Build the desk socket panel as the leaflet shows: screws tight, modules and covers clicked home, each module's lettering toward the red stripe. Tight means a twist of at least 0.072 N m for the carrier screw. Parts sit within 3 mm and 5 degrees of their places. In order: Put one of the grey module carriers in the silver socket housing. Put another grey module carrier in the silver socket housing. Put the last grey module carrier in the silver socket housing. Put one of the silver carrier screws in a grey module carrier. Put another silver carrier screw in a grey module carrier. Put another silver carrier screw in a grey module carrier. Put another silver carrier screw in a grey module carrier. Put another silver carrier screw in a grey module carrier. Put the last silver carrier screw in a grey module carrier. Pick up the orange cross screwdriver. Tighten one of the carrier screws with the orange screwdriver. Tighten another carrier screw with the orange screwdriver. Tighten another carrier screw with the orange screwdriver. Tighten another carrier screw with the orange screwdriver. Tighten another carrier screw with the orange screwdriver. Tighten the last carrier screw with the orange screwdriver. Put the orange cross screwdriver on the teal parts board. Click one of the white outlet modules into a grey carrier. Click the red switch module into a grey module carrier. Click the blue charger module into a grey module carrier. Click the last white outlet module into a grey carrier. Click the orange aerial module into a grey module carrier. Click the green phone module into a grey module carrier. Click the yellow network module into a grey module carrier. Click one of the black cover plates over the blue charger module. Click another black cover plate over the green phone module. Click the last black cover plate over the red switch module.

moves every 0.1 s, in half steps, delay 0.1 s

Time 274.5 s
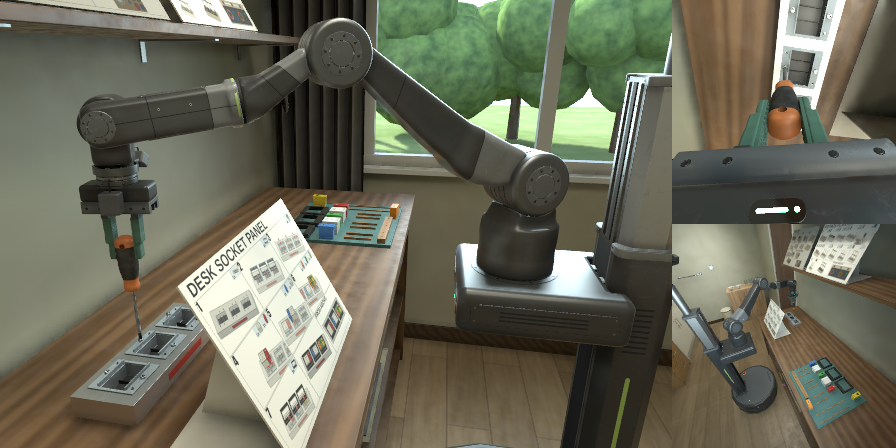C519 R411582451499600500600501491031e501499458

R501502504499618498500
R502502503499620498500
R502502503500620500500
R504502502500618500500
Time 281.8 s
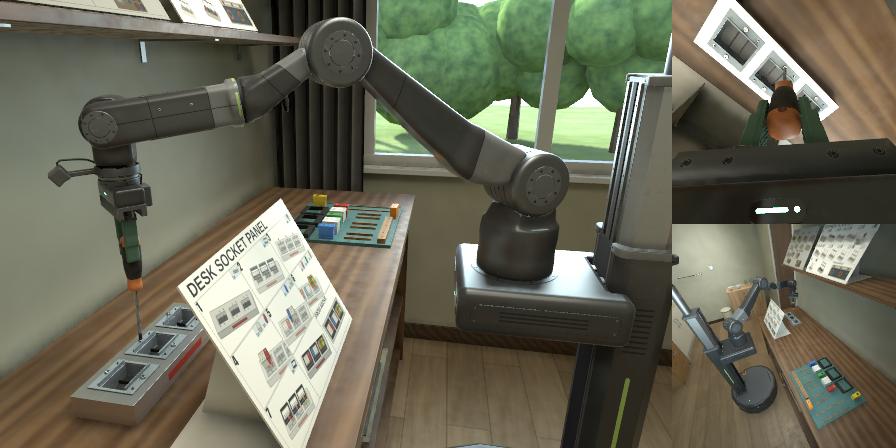C519 R412583451500600499440501580031e501499458

R502490503501494502500
R502488503501452502500
R501492504501406502500
R501496502500388500500
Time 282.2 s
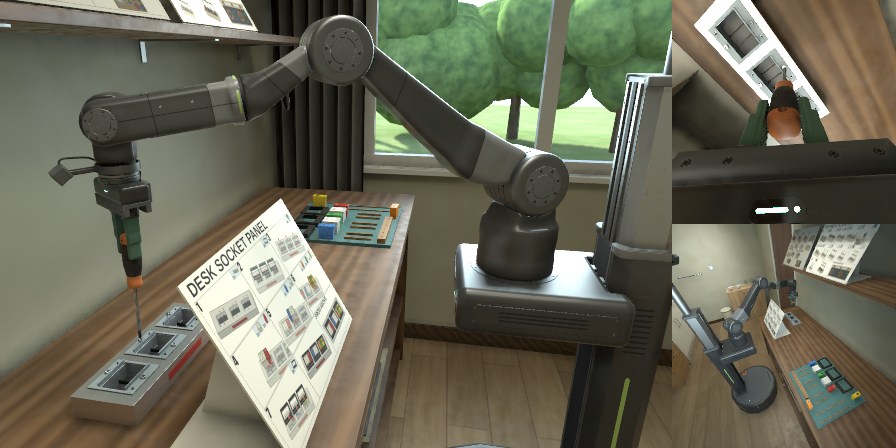C519 R412581451500600500421500562031e501498458

R501498502500384500500
R501498502500384500500
R502498503500384500500
R501498502500382500500
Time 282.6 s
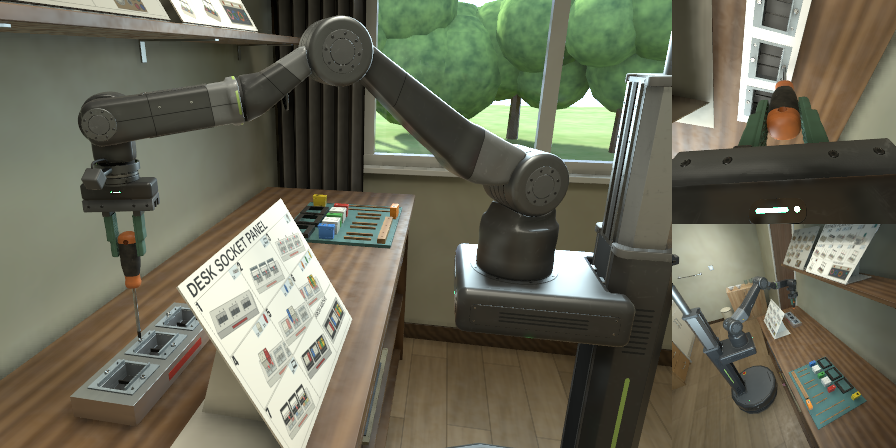C519 R411582451500600500402500479031e501498458

R501498502500382500500
R501496502500384500500
R501496502500384500500
R500498500500384500500
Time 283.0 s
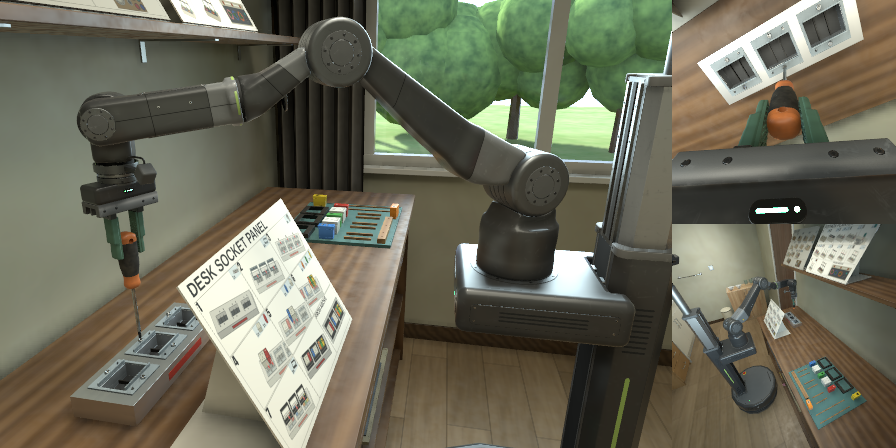C519 R411581452500600500465500406031e501499458

R500498500500384500500
R502498499500382500500
R503498500501382502500
R503498500501384502500
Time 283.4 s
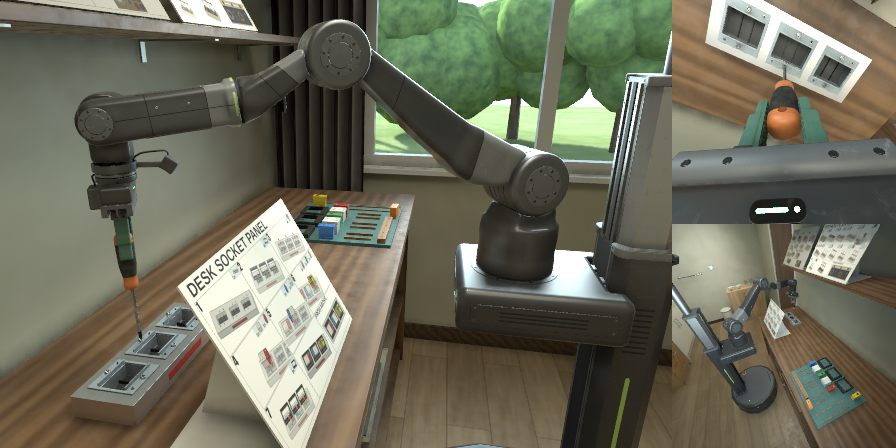C519 R411582451500600500541500409031e500499458

R504496499500384500500
R504498499500384500500
R503498500500384500500
R503496500500382500500
